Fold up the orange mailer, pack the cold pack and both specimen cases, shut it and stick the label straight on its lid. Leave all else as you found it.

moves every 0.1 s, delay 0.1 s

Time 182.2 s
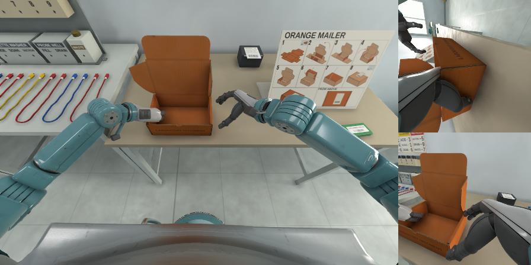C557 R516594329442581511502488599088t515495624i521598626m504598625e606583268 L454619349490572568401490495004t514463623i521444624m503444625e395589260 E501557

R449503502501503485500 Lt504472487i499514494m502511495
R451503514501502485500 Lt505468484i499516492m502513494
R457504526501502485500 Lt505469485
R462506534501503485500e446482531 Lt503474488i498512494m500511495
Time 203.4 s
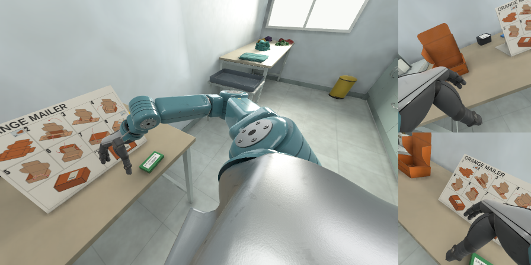C542 R434597318486594469409500541090t515494624i521599625m504599625e529563355 L381597199514594531591500459079t515501625i521406626m504406625e437574117 E434541

B487441532
B487439534
B486437535
B485434536
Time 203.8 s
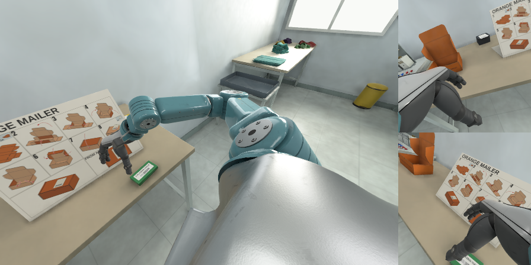C542 R434597318486594469409500541090t515494624i521599625m504599625e529563355 L381597199514594531591500459079t515501625i521406626m504406625e437574117 E434541

B485433536
B485432537
B485431538
B485430539
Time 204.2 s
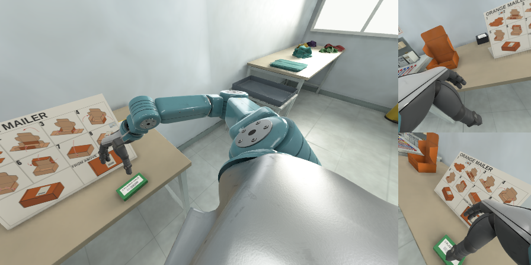C542 R434597318486594469409500541090t515494624i521599625m504599625e529563355 L381597199514594531591500459079t515501625i521406626m504406625e437574117 E434541

B485429539
B485428539
B485428539
B484428539
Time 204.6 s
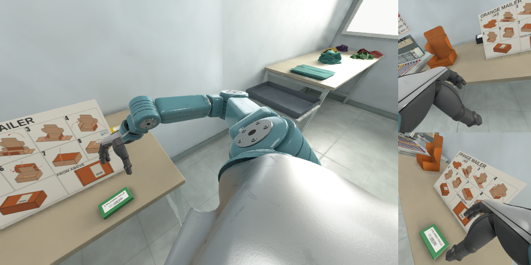C542 R434597318486594469409500541090t515494624i521599625m504599625e529563355 L380597199514594531591501459079t515501625i521406626m504406625e437574117 E434541

B484428539
B485429539
B485429539
B485430538
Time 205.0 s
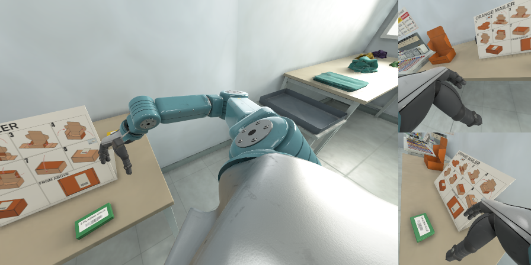C542 R434597318486594469409500541090t515494624i521599625m504599625e529563355 L381597199514594531591501459079t515501625i521406626m504406625e437574117 E434541

B485431538
B485433537
B485434536
B486435535
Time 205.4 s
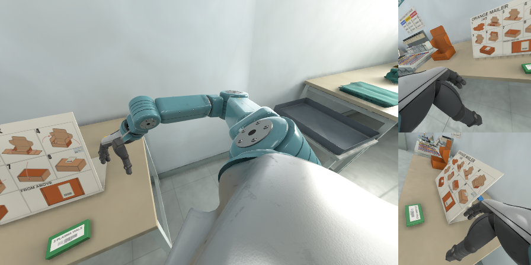C542 R434597318486594469409500541090t515494624i521599625m504599625e529563355 L380597199514594531591501459079t515501625i521406626m504406625e437574117 E434541

B487437535
B487440533
B487442532
B487444531
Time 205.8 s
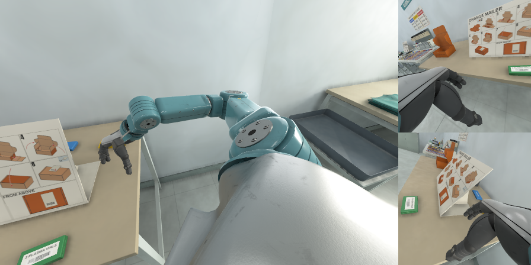C542 R434597318486594469409500541090t515494624i521599625m504599625e529563355 L380597199514594531591501459079t515501625i521406626m504406625e437574117 E434541

B488446529
B488449527
B489453526
B490456525
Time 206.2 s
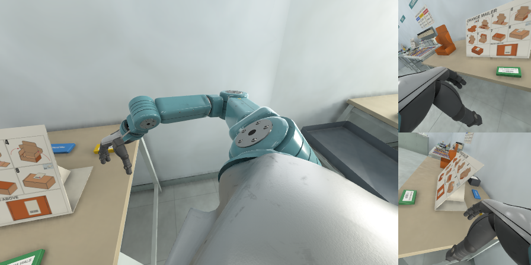C542 R434597318486594469409500541090t515494624i521599625m504599625e529563355 L380597199514594531591501459079t515501625i521406626m504406625e437574117 E434541

B491459523
B491462521
B492465519
B492469517
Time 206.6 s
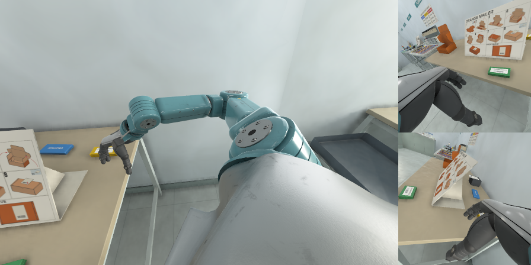C542 R434597318486594469409500541090t515494624i521599625m504599625e529563355 L380597199514594531591500459079t515501625i521406626m504406625e437574117 E434541

B493473515
B494476513
B496480511
B496484509
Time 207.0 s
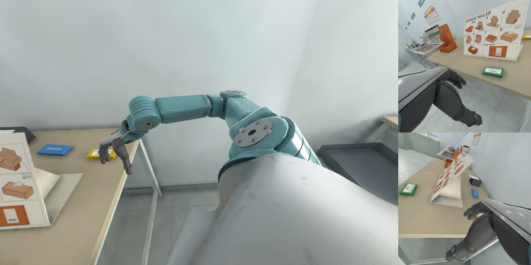C542 R434597318486594469409500541090t515494624i521599625m504599625e529563355 L380597199514594531591500459079t515501625i521406626m504406625e437574117 E434541

B497488507
R500500499 B498492504
B499496502
hold
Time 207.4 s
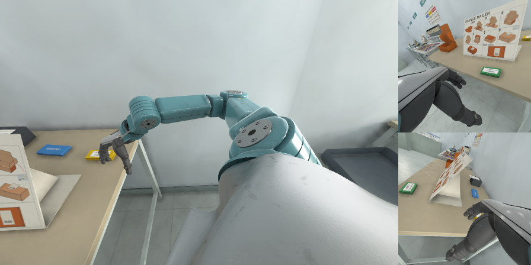C542 R434597318486594469409500541090t515494624i521599625m504599625e529563355 L380597199514594531591500459079t515501625i521406626m504406625e437574117 E434541

hold
hold
hold
E502500
E518502
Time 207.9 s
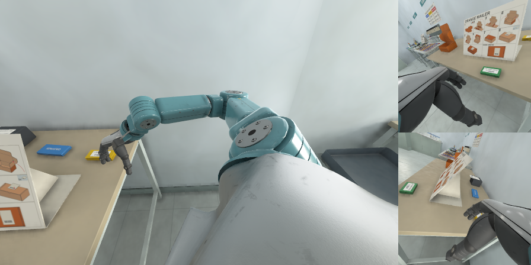C542 R434597318486594469409500541090t515494624i521599625m504599625e529563355 L380597199514594531591500459079t515501625i521406626m504406625e437574117 E434541

E546505
E580509
E608512
E626514
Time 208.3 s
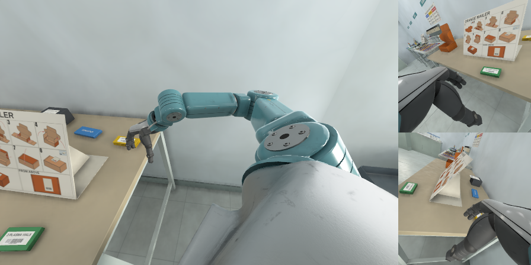C543 R463596334478594474424500566090t515494624i521599625m504599625e564562342 L377596235522594526575500434079t515501625i521406626m504406625e408573141 E451543

E629514
E616513
E589510
E554506
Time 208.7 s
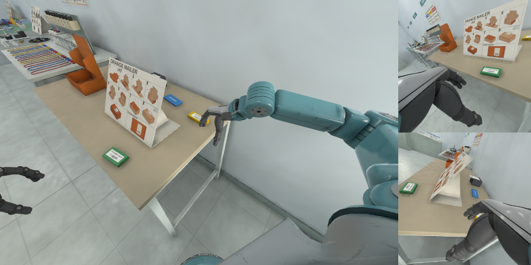C547 R521595339468594489467500594090t515494624i521599625m504599625e612561296 L397595297532594511532500405079t515501625i521406626m504406625e377572199 E481546

hold
hold
hold
hold
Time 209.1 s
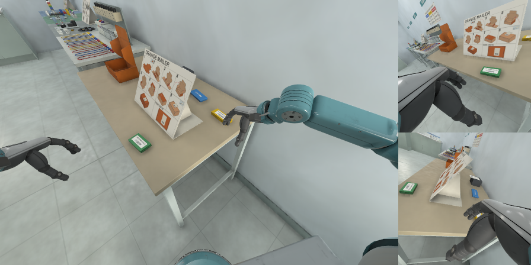C547 R530595337467594492476500597090t515494624i521599625m504599625e618561286 L404594306533594508524500403079t515501625i521406626m504406625e375572211 E486547

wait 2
R499501507503493498500 L523502502501506503500
R497503514506486497500 L545503504503513506500
R497504518508483496500 L555503505504515507500
R497504517508483496500 L555504505503515507500
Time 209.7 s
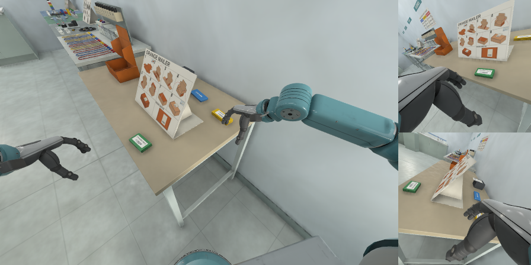C547 R530596341471595493463496593090t515494624i521599625m504599625e616562287 L416595307529596507512504401079t515501625i521406626m504406625e377577218 E486547

R496503516508483496500 L554504505503515507500
R496504517508483496500 L554503505504515507500
R497504517508483496500 L555503505504515506500
R497503516508483496500 L555504504503515506500
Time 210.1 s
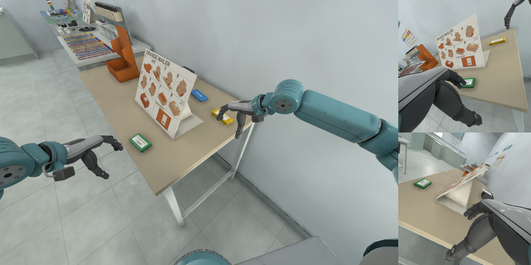C547 R528597349478598497440489579090t515494624i521599625m504599625e613563291 L439597309520598507489509401079t515501625i521406626m504406625e386585233 E486547

R497503516508483496500 L554504504503515507500
R497504516507483495500 L554504505504515507500
R497504516507483495500 L554503505504515506500
R497504516508483496500 L554503504503515506500
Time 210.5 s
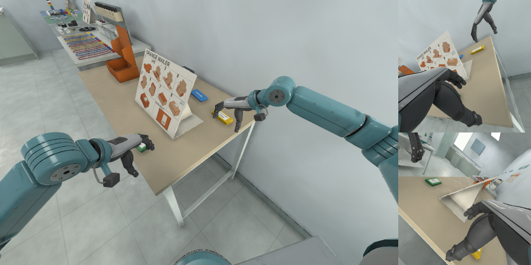C547 R527599356485599503421486560090t515494624i521599625m504599625e608564295 L462599311511599509466512407079t515501625i521406626m504406625e399589248 E486547

R497504517508483496500 L554504504503515506500
R497504516508483496500 L554504504504515507500
R497504516508483496500 L554504504504515507500
R497504516508483496500 L554504504503515506500
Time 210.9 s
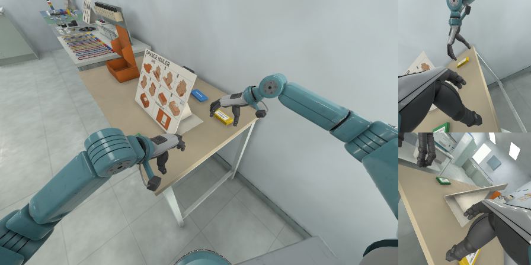C547 R526601363489599511408485536090t515494624i521599625m504599625e602566300 L486601313503599512445511417079t515501625i521406626m504406625e415589262 E486547

R497504516508483495500 L554504504503515506500
R497504517508483495500 L554503504504515506500
R498504516508483496500 L554503504504516506500
R498504516508483496500 L554504504504516506500e537480521
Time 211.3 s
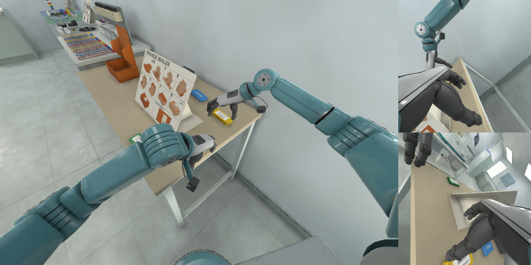C547 R525602371491598520401489510090t515494624i521599625m504599625e593566305 L509602315496599517427508432079t515501625i521406626m504406625e432586271 E486547

R497504516508483495500 L554504504504515506500e533468525
R497504516508483495500 L553504504503515506500e534459526
R497504516508483496500 L553504504503515506500e538456521
R498504515507484496500 L550503504503514505500e539459514
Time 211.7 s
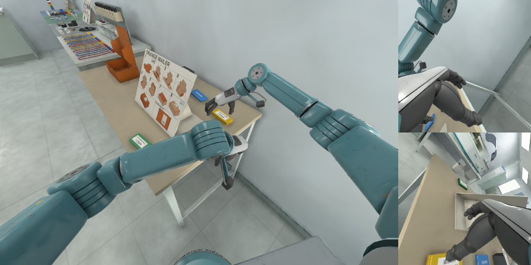C547 R524604378491595528402495483090t515494624i521599625m504599625e583564310 L532604317490597523413502451079t515500625i521406626m504406625e448569282 E486547

R499502509505490497500 L531502503502509503500e525475507
L510500501e508492502
Le499500500
hold
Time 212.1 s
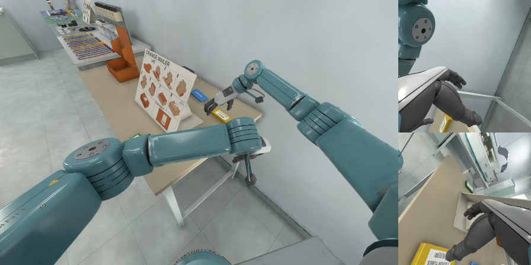C547 R523605381490594533404500471090t515494624i521599625m504599625e579562312 L543605318488596527408499461079t515500625i521406626m504406625e455563283 E486547

hold
hold
L500501501
hold
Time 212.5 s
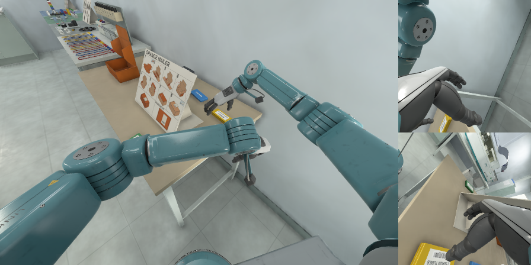C547 R523605381490594533404500471090t515494624i521599625m504599625e579562312 L543605318488596527408500461079t515500625i521406626m504406625e455563283 E486547

hold
hold
B502498501
B508493506
L500500501 B517485512
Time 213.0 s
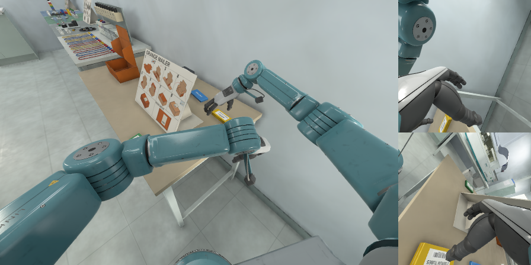C547 R523604381490594533404500471090t515494624i521599625m504599625e579562312 L543605319489596527408500461079t515500625i521406626m504406625e455563284 E486547

B525477518
B533471523
B539466527
B543462530
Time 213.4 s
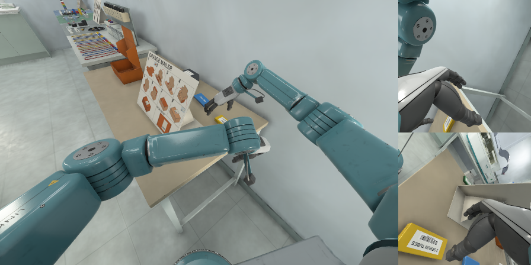C547 R523605381490594533404500471090t515494624i521599625m504599625e579562312 L543605319489596527408500461079t515500625i521406626m504406625e455563284 E486547

R500501501 B546459532
B547458533
B547459533
B545461532
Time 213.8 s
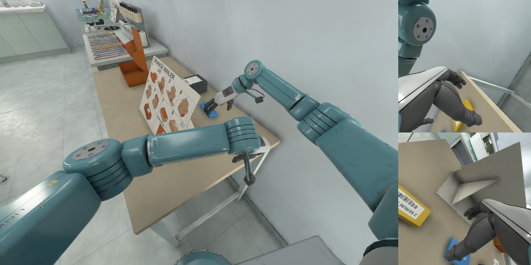C547 R523605381490594533404500471090t515494624i521599625m504599625e579562312 L542605318488596527408500461079t515500625i521406626m504406625e454563283 E486547

B541464529
B535469525
B528474520
B521481515
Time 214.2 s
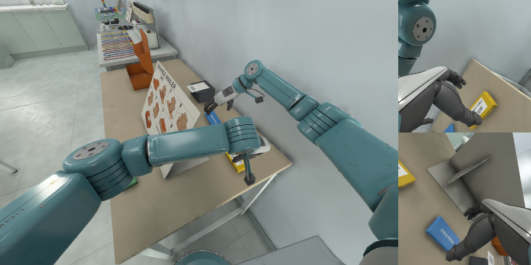C547 R523605381490594533404500471090t515494624i521599625m504599625e579562311 L542605318488596527408500461079t515500625i521406626m504406625e454563283 E486547

B513489509
B505496503
hold
hold
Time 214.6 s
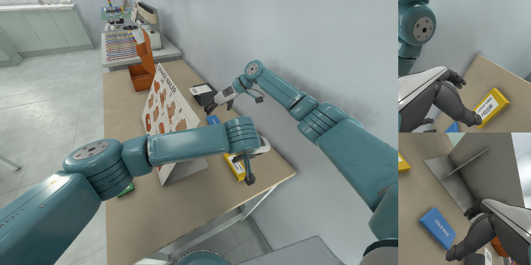C547 R523605381490594533404500471090t515494624i521599625m504599625e579562312 L543605318488596527408500461079t515500625i521406626m504406625e455563283 E486547

hold
hold
hold
R500503499t500501500i500499500m500499500 L498503501t500501500m500501500
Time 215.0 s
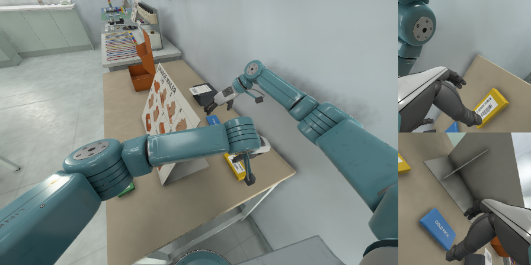C547 R523605381490594533404500471090t515494624i521599625m504599625e579562312 L543605318488596527408500461079t515500625i521406626m504406625e455563283 E486547

R497519499t500506500i500493500m500494500 L491519507500502500500t500496500i500506500m500506500
R495535498t500512500i500488500m500488500 L484535512500504500500t500490500i500511500m500512500
R496540498t500512500i500488500m500488500 L487540509t500490500i500511500m500512500
R499536500t500511500i500488500m500488500 L495535503t500490500i500511500m500512500
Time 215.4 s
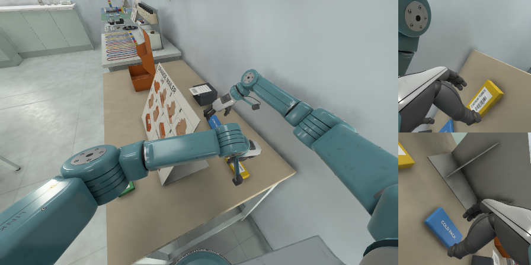C547 R522617380490594533404500471068t515505624i521587625m504589625e577567310 L538617322489596527407500464061t515493625i521416626m504417625e451569282 E486547

R500527500t500511500i500488500m500488500 L500527500t500491500i500512500m500512500
R500518500t500510500i500495500m500493500 L500519500t500491500i500511500m500507500
R500511499t500498500i500501500m500495500 L500510499t500491500i500506500m500505500
Rt501507500i500495500m500498500 Lt501495499i500504499m500502499
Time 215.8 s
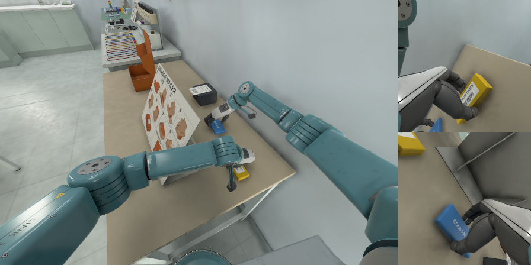C547 R522625381490594533404499471055t514510625i521581625m504580625e574571310 L538625322490596527407500464045t515486625i521426626m504426626e451573280 E486547

Rt503524496i500484497m500492498 Lt502479495i500514496m500508497
Rt504541490i499475495m500487497 Lt504464489i499524492m500513495
Rt504543487i499473493m500485496 Lt504459487i499526492m500514496
Rt504544487i499471493m501483496 Lt504458486i499529491m501516496
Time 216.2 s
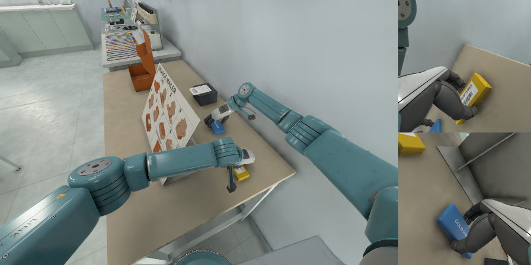C547 R521625381489594533404499471052t515513625i520579625m504579625e574571310 L538625322490596527407500464041t515484624i521428625m504427625e451573280 E486547

R501502501
Lm501516495
Rt504540489i500473494m500484496 Lt504460487i499527491
Rt503535491i500476495m500486497 Lt504464490i499524493m500514496
Rt503532493i500478496m500487497 Lt503468491i500522494m500512496
R501501500t502529494i500480496m500488497 L499500501t503471493i500520495m500511497
R501495500t502528495i500481497 L499495501t503473494i500518495
R501486501t502527495i500482497m501489498 L499486501t502474494m501510497
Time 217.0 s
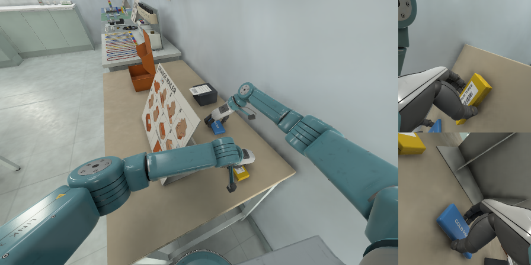C547 R522625380490594533404500471052t515512625i521579625m504579625e574570310 L538625322489596527407500464042t515485624i521428625m504428625e451573280 E486547

R500470501 L500471500t502475495i499517496
R500459500t502530493i499480496m500488497 L502460498e498478509
R500456500t503536491i499477495m500486496 L506456493t502469492i499520494m500511496e502474510
R500461500t503539490i499475494m500485496 L511460488t502466491i500522494m500512497e505470510
